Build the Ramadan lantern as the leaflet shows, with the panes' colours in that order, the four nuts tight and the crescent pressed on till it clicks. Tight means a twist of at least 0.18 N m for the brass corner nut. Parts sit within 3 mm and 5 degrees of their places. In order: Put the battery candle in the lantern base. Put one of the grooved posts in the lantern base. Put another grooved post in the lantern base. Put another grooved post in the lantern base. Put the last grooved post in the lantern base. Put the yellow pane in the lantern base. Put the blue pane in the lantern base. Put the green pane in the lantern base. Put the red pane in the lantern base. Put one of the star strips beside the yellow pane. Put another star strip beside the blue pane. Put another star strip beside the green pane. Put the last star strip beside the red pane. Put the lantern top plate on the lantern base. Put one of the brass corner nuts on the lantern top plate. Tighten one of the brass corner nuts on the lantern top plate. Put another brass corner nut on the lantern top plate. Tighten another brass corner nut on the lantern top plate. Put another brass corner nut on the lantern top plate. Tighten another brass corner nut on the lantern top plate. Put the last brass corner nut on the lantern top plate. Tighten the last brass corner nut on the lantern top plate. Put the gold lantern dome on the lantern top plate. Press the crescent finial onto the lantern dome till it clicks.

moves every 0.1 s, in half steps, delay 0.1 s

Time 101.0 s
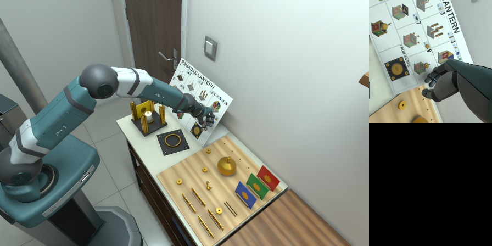C547 R538700427525595482559500580016t516532624i524562625m506562625e449597374

B512500475
R504500495 B521499456
B528498441
R502502494 B533498432
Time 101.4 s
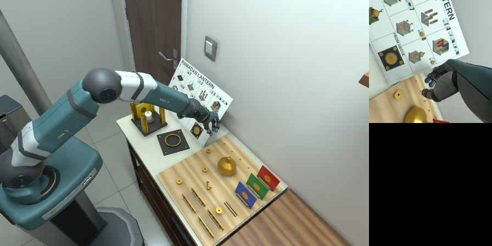C547 R546700415524595480564500577016t516532624i524562625m506562625e455597367

R500500497 B535498431
B533498433
B529498439
B523499453
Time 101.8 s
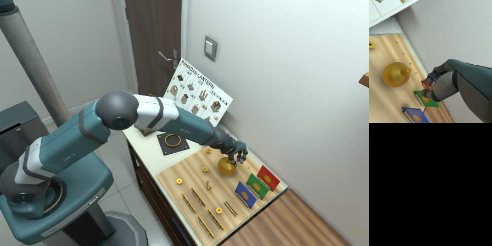C547 R568700371520595476578500563016t516532624i524562625m506562625e468597343

R497498503 B515499472
R498498506
hold
R497498503
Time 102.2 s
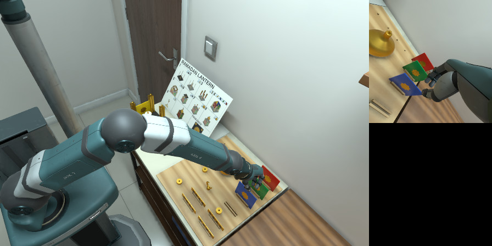C547 R575700350517595474584500555016t516532624i524562625m506562625e473598331

hold
hold
hold
hold
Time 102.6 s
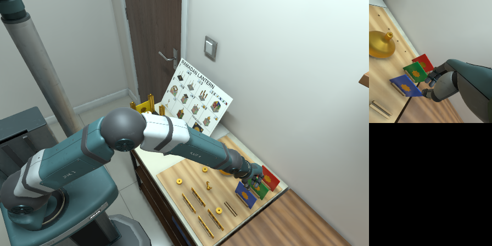C547 R575700350517595474583500555016t516532624i524562625m506562625e473597331

hold
hold
R502520501
R503540500
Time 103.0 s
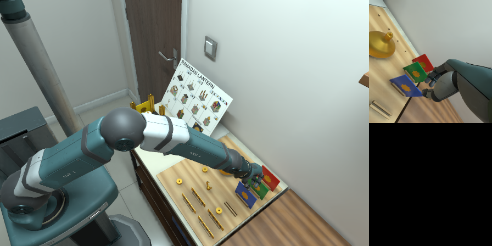C547 R575700351517595474583500555016t516532624i524562625m506562625e473597331

R503554500
R501554498
R500544500
R500532500
